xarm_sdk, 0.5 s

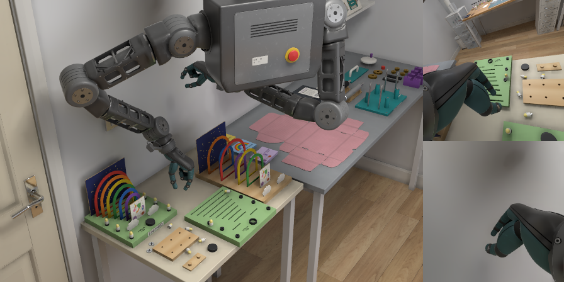R 378 131 403, 51 60 -61, 62 24 75, 11, tips 15 29 124, 15 65 126, 6 44 74, -10 40 66. L 80 261 146, -9 16 -98, 47 88 10, 10, tips 15 -29 124, 15 -64 126, 7 -43 74, -10 -40 66. Base. Camera -1454 685 1244, 82 -29 -50, -35 -94 -3
right.set_servo_cartesian([377.5, 131.4, 403.1, 129.1, -14.4, 128.2])
right.set_gripper_position(96)
right.move_thumb(15.0, 28.7, 124.5)
right.move_index(15.3, 65.3, 125.8)
right.move_middle(6.2, 43.9, 73.9)
right.move_ring(-9.9, 40.2, 65.8)
left.set_servo_cartesian([80.2, 261.0, 145.5, 174.1, -8.8, 152.8])
left.set_gripper_position(88)
left.move_thumb(15.3, -29.0, 124.5)
left.move_index(14.9, -64.5, 125.7)
left.move_middle(6.6, -43.4, 73.8)
left.move_ring(-9.9, -39.9, 65.7)
base.move(0.0, 0.0, 0.0)

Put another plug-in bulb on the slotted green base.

right.set_servo_cartesian([377.4, 131.3, 403.1, 129.2, -14.4, 128.3])
right.set_gripper_position(99)
right.move_thumb(14.9, 28.9, 124.5)
right.move_index(15.2, 65.1, 125.7)
right.move_middle(6.1, 43.9, 74.1)
right.move_ring(-9.9, 40.5, 65.0)
left.set_servo_cartesian([73.2, 291.0, 45.0, 179.7, -18.2, 143.7])
left.set_gripper_position(85)
left.move_thumb(15.3, -29.1, 124.5)
left.move_index(14.7, -64.2, 125.7)
left.move_middle(6.5, -43.2, 73.5)
left.move_ring(-9.9, -39.9, 65.8)
base.move(0.0, 0.1, 0.0)
